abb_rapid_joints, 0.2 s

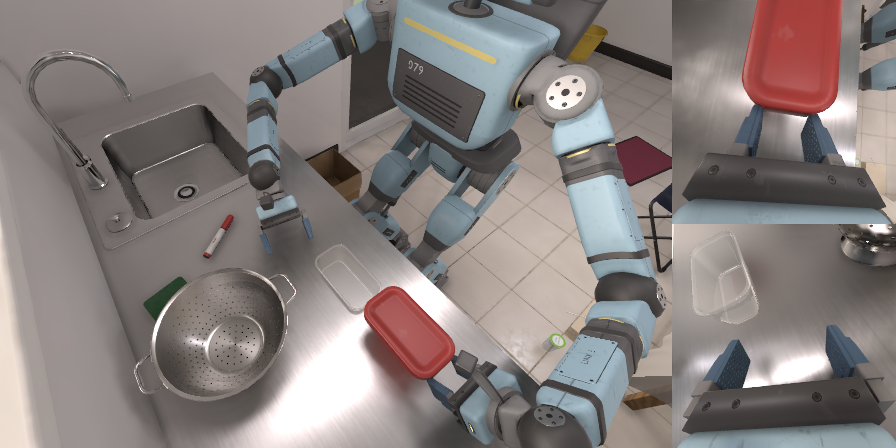R joints 66 22 -80 85 -89 36 -24, 651 64 45, 17 82 -55, 97 -25 -7, 94. L joints 36 53 -16 80 -79 101 -77, 600 503 99, 0 -71 -71, -100 0 0, 49. Torso joints 305. Camera 829 483 699, -37 -48 -80, -79 61 0
T_ROB_R: MoveAbsJ [66.2,21.6,-79.8,85.3,-88.6,35.9,-23.9], vmax, fine, tool0;
T_ROB_R: g_MoveTo 94.0;
T_ROB_L: MoveAbsJ [35.6,53.3,-15.7,80.3,-78.8,101.1,-76.6], vmax, fine, tool0;
T_ROB_L: g_MoveTo 48.8;
Set_torso [304.9];

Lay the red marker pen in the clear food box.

T_ROB_R: MoveAbsJ [72.3,23.4,-83.8,83.6,-96.1,40.9,-6.4], vmax, fine, tool0;
T_ROB_L: MoveAbsJ [35.7,53.3,-15.8,80.2,-78.8,101.1,-76.7], vmax, fine, tool0;
T_ROB_L: g_MoveTo 38.8;
